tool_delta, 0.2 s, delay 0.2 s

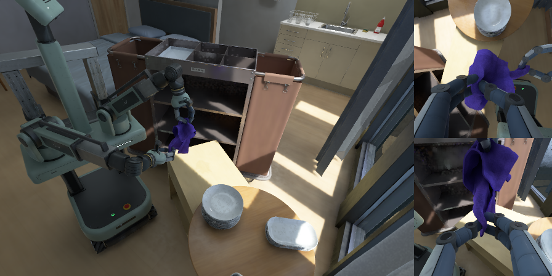R -136 703 728, 42 41 81, 89 0 -46, 0, tips 0 -5 143, 12 9 147, -12 8 144. L -69 597 828, 20 98 -9, -76 10 -65, 0, tips 0 -1 143, 12 -16 146, -12 -21 145. Camera 1594, 4 64 76, 100 -6 0

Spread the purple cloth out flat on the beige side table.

R512501494500497500500t500507497i500489493m500489496 L497496497497503500499t500475482i500521491m500519494
